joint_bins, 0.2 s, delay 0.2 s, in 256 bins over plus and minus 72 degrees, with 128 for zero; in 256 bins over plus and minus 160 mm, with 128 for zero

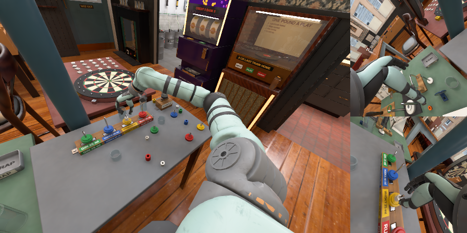R joints 46 70 -28 94 108 -75 8, 548 -320 103, -1 2 -100, 78 62 0, 24, tips 13 21 105, 18 58 105, 4 58 105. L joints 97 75 -61 113 109 -101 93, 516 205 284, 0 0 -100, -100 0 0, 81, tips 13 10 103, 18 -89 104, 3 -90 105. Torso joints 233. Base. Head -52 37. Camera 119 -69 515, 40 -63 -67, -78 -61 11

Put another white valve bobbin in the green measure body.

114 133 136 138 132 131 118 76 128 128 128 128 128 128 128 128 128 128 128 128 128 128 128 128 255 128 128 128 128 128 128 128 128 128 128 128 128 128 128 128
